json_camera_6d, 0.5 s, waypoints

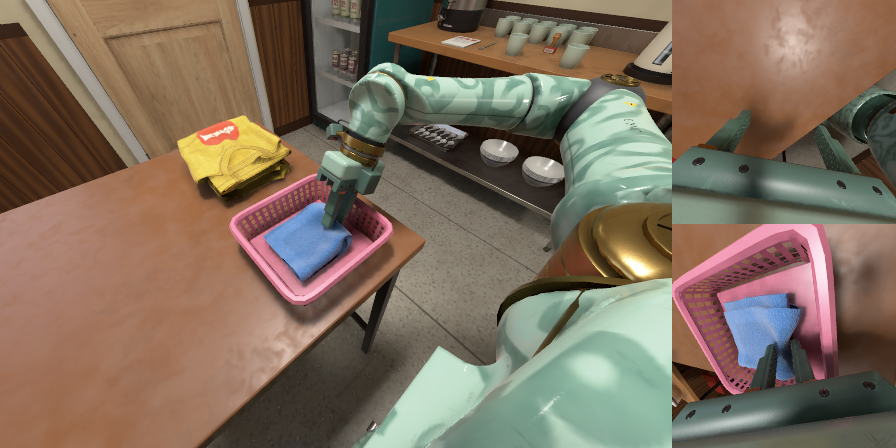R -4 -9 457, -33 81 48, 66 -16 73, 21. L -400 189 137, 6 61 79, 98 12 -16, 89. Base. Head -43 49. Camera 380, 0 -66 -75
{"right": {"position": [-0.004, -0.009, 0.457], "rotation": [-0.672, -0.559, 0.485, 0.664, -0.164, 0.730], "gripper": 0.021}, "left": {"position": [-0.400, 0.189, 0.137], "rotation": [0.191, -0.784, 0.591, 0.980, 0.115, -0.164], "gripper": 0.089}, "base": [0.000, 0.000, 0.000], "head": [-0.752, 0.852]}

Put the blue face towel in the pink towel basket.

{"right": {"position": [-0.002, -0.012, 0.454], "rotation": [-0.672, -0.559, 0.485, 0.663, -0.163, 0.731], "gripper": 0.026}, "left": {"position": [-0.400, 0.189, 0.137], "rotation": [0.191, -0.784, 0.591, 0.980, 0.115, -0.164], "gripper": 0.089}, "base": [0.000, 0.000, 0.000], "head": [-0.749, 0.850]}
